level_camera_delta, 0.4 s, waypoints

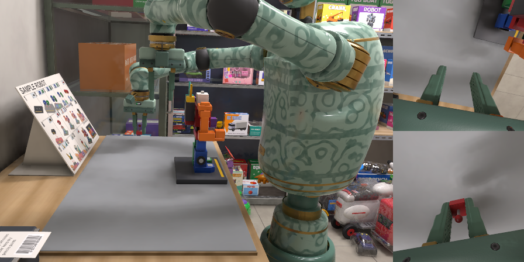R -199 339 1274, -1 100 0, -100 -1 4, 21. L -85 144 907, 0 100 -1, 100 0 9, 38. Base. Camera 416, 1 25 97, 100 -5 0

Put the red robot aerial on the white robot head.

R572378426499553499480 L500500500 B500500500
